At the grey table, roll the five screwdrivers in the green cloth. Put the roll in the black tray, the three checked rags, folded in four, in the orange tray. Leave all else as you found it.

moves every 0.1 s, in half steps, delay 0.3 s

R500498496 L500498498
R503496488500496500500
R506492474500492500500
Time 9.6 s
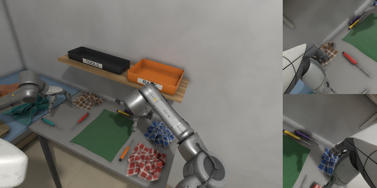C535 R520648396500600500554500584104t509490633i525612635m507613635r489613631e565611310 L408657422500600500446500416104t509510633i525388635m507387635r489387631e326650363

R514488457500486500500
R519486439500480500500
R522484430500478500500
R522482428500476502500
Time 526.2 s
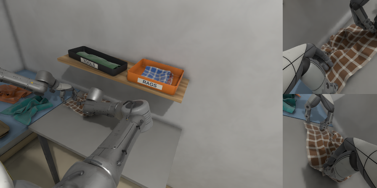C535 R444679442499600502463498593000t517544634i525555636m506556637r489551632e512601354 L402680464504600501430504428047t514481634i525418636m506418635r488418632e322590394

Rt502522491 L498500500500488500500
Rt502522491 L500498502500490500500
Rt502522491 L500498502500490500500
Rt502522491 L500498502502490500500
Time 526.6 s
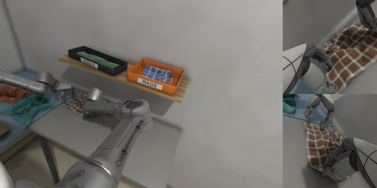C535 R444679442499600502463498593000t517544634i525555636m506556637r489551632e512601354 L402680465504600502436504423046t514480634i524418636m506418635r488418632e321593394

Rt502522491 L498500500502488502500
Rt502522491 L498500500500488500500
Rt502522491 L500500502500490500500
Rt502522491 L500504500500494500500
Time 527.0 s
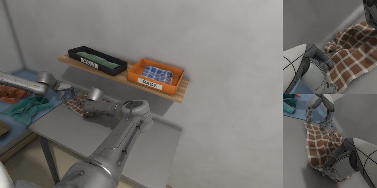C535 R444679442499600502463498593000t517544634i525555636m506556637r489551632e512601354 L401680466504600502442504418046t514480634i524418636m506418635r488418632e321595393

Rt502522491 L500508500500496500500
Rt502522491 L500512498
Rt502522491 L500512498
Rt502522491 L500512496
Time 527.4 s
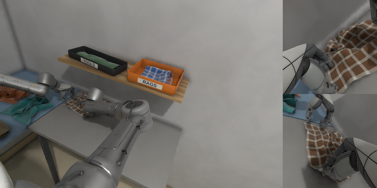C535 R444679442499600502463498593000t517544634i525555636m506556637r489551632e512601354 L401682467504600502447504415046t514480634i524418636m506418635r488418632e321597393

Rt502522491 L500510496
Rt502522491 L502508496
Rt502522491 L502506498
Rt502522491
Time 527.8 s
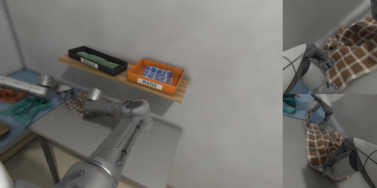C535 R444679442499600502463498593000t517544634i525555636m506556637r489551632e512601354 L401685467504600502447504415046t514480634i524418636m506418635r488418632e322599393

Rt502522491 L500508498
Rt502522491 Lt500500501
Rt502522491
Rt502522491
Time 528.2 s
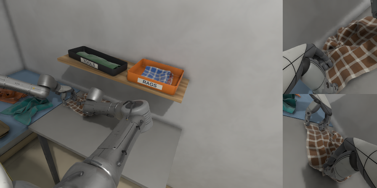C535 R444679441499600502463498593000t517544634i525555636m506556637r489551632e512601354 L401685467504600502447503415046t514480634i524418636m506418635r488418632e322599393

Rt502522491
Rt502522491 L500508496t501497500i501503500m500503500r500504500
Rt502522491 Lt501493500i501507500m500507500r500507500
Rt502522491 L499508494t502490500i500510500m500509500r500510500
Rt502522491 L499508492t502488500i500506500r500505500
Rt502522491 L497508492t501495500i500506500m500505500r500505500
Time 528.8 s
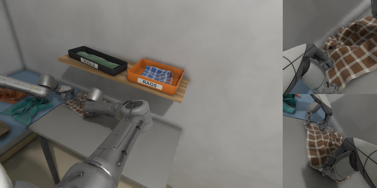C535 R444679441499600502463498593000t517544634i525555636m506556637r489551632e512601354 L401685467503600501447503415044t514480634i525420636m506420635r488420632e322599394

Rt502522491 Lt501495500m500504500
Rt502522491 L499508494t500497499i500502499m500501499r500505500
Rt502522491 L497508492t501488497i499506498m500503499r500506500
Rt502522491 L497508492t502481495i499510497m500505499
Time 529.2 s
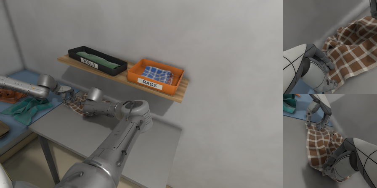C535 R444679441499600502463498593000t517544634i525555636m506556637r489551632e512601354 L401685466503600502447503415026t515471634i525429636m506428635r488428632e321599393

Rt502522491 L497506492t502481494i499511497m500506498
Rt502522491 L497504492t500488496m500504499r500502500e500500500
Rt502522491 L497502492t499498500i500502500r500502500
Rt502522491 Lt498502502i500500501m500499502r500502500
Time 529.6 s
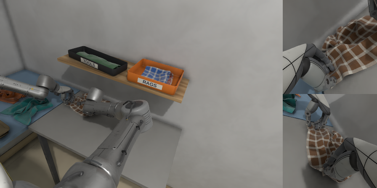C535 R444679442499600502463498593000t517544634i525555636m506556637r489551632e512601354 L400685465504600502447504415005t518457631i524438633m506433634r488435632e320600392

Rt502522491 Lt498505502i500499501r500502500
Rt502522491 Lt498505502m500500501r500503500
Rt502522491 Lt499505502i500499501
Rt502522491 Lt499505502m500499501
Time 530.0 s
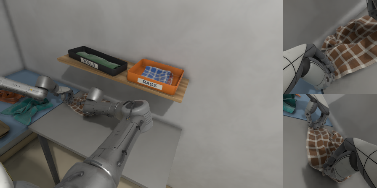C535 R445679441499600502463498593000t517544634i525555636m506556637r489551632e512601354 L400685464504600502447504415003t518456631i524439634m506435634r488437632e320599392

Rt502522491 L498504496t499501501i500501500m500500501
Rt502522491 Lt500493498i499505499m500503500r500501500
Rt502522491 Lt501486495i499509497m500505499
Rt502522491 L498504496t501487495i499509497m500505499r500502500
Rt502522491 Lt501487495m500504499
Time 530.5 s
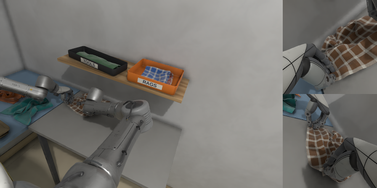C535 R444679441499600502463498593000t517544634i525555636m506556637r489551632e512601354 L400685464504600502447504415002t518456632i524440634m506437634r488440632e320599392

Rt502522491 L499504494t501488495i499509497r500502500
Rt502522491 Lt501487495m500502500
Rt502522491 L499504494t501487495r500502500
Rt502522491 Lt501487495i498510497m500502500
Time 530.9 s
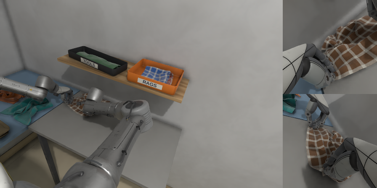C535 R444679441499600502463498593000t517544634i525555636m506556637r489551632e512601354 L400685464504600502447504415000t518454632i524441634m506441633r488442632e320599392

Rt502522491 Lt501487495m500502499
Rt502522491 Lt501486494i498511496r500501500
Rt502522491 Lt501485494m500503499
Rt502522491 Lt501485494
Rt502522491 Lt501485494
Rt502522491 Lt501485494r500501500
Rt502522491 Lt501485494
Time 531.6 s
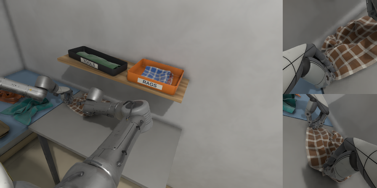C535 R444679441499600502463498593000t517544634i525555636m506556637r489551632e512601354 L399685464504600502447504415000t518454632i524441635m506442634r488445632e319599392

Rt502522491 Lt501485494
Rt502522491 Lt501485494
Rt502522491 Lt501485494i498511496
Rt502522491 Lt501485494
R502496496t502522491 L499502494t501485494
R503494494t502522491 L499496494t501485494
R505492492t502522491 L501490494t501485494
R505490490t502522491 L501484494t501485494i499512496m500503499
R507488489t502522491 L501480492500498502500t501485494
R507490489t502522491 L503478490t501484494r500501500
R507490491t502522491 L503478490500498502500t501484493m500504498
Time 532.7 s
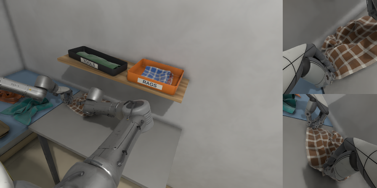C535 R445679441499600502463498593000t517544634i525555636m506556637r489551632e513600354 L399684463504600502447504415000t518454633i524441635m506442634r488445632e319598392

R505490490t502522491 L503480490500496502500t501484493i497512495
R503490490t502522491 L503480488500496502500t501484493
R505492490t502522491 L503480488t501484493
R505492492t502522491 L503484490500498502500t501484493
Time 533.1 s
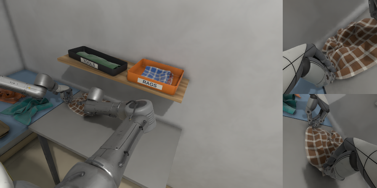C535 R446677439499600502463498593000t517544634i525555636m506556637r489551632e516599353 L399680462503600502448503414000t518454633i526441635m507442634r488446632e318595391

R505494494t502522491 L503490492t501484493
Rt502522491 Lt501484493
R500498496t502522491 L500496498t501484493
Rt502522491 Lt501484493
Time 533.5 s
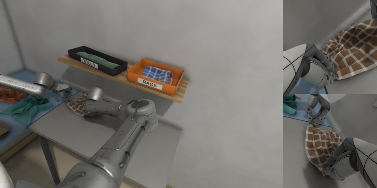C535 R447675438499600502463498593000t517544634i525555636m506556637r489551632e517598353 L400677460502600502450502413000t518454633i525441635m507442634r488446632e317594391

Rt502522491 Lt501484493
Rt502522491 Lt501484493
Rt502522491 L500498496t501484493
R501498492t502522491 L501496492t501484493
R501496486498500500500t502522491 L499494486t501484493
R502494480t502522491 L500492478t501484493
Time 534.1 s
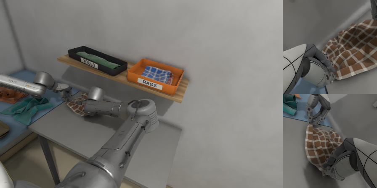C535 R447675438499600502463498593000t517544634i525555636m506556637r489551632e517598353 L400677460501600502450502413000t518454633i525441635m507442634r488446632e317593391

R502490476t502522491 L500490472500498502500t501484493
R502490472t502522491 L501490470498498502500t501484493
R505490470498500500500t502522491 L503490470t501484493
R505492470t502522491 L503488470t501484493
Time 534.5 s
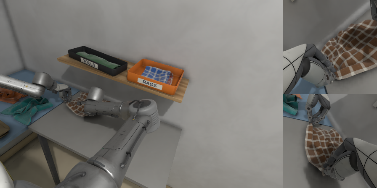C535 R447675435499600501463499593000t517544634i525555636m506556637r489551632e519598352 L399676457501600502451502413000t518454633i525441635m507442634r488446632e316593390

R503490470t502522491 L501486470498500502500t501484493
R505488470t502522491e512488495 L503486468t501484493
R505486468498500500500t502522491 L505484468498498502500t501484493
R507484468t502522491 L505484466t501484493
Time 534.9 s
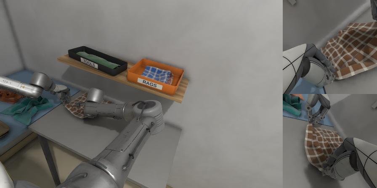C535 R447673429499600500463499593000t517544634i525555636m506556637r489551632e523597350 L399674451500600500451501413000t518454633i525441635m507442634r488446632e313591388

R507484468498500502500t502522491 L505482466498500500500t501484493
R507482466t502522491 L507480464498500500500t501484493
R509480467498500500500t502522491 L507476464t501484493e498480498
R509478465t502522491 L509474465498498502500t501484493
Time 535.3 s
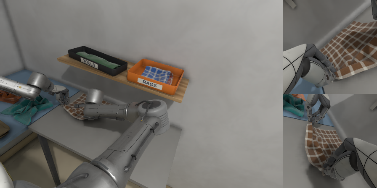C535 R448670423499600500463500593000t517544634i525555636m506556637r489551632e527594348 L400671445500600499452499412000t518454633i525441635m507442634r488446632e312590387

R511476465498500500500t502522491 L509474465t501484493
R513476463t502522491 L511476463496500502500t501484493
R513470465498500500500t502522491 L513470463t501484493
R513470463t502522491 L515468463498500502500t501484493
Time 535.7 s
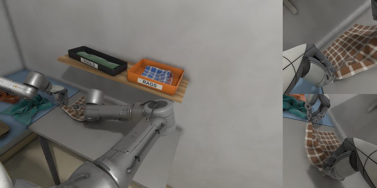C535 R450666416499600499463501593000t517544634i525555636m506556637r489551632e532591345 L402667438499600498453498412000t518454633i525441635m507442634r488446632e311586386

R515470463496500500500t502522491 L515468461498498502500t501484493
R517468463496500502500t502522491 L515468461496498502500t501484493
R519466464t502522491 L517466461t501484493
R521466464496500502500t502522491 L519466464496500502500t501484493
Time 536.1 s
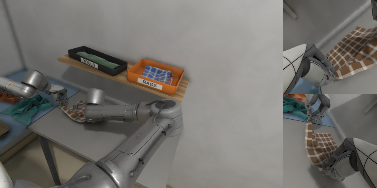C535 R453660408499600497463502593000t517544634i525555636m506556637r489551632e537587341 L405660429498600496453496412000t518454633i525441635m507442634r488446632e310583386

R521468464t502522491e520462480 L521466464494500503500t501484493
R521466464494500501500t502522491e518460479 L523464464494500503500t501484493
R523466464494500501500t502522491 L523464464494500503500t501484493
R525462466494500501500t502522491 L523462464494500501500t501484493
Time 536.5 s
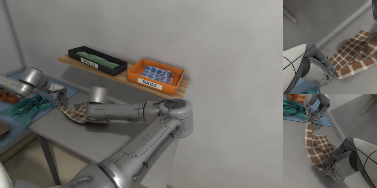C535 R456654402498600495463503593000t517544634i525555636m506556637r489551632e542581337 L408654423497600494453493412000t518454633i525441635m507442634r488446632e312580387

R525464466496500502500t502522491 L523464466494500501500t501484493
R525464468496500502500t502522491 L525464466494500503500t501484493
R525466468494500501500t502522491 L525466468494500503500t501484493
R525466470494500501500t502522491 L527466468496500504500t501484493
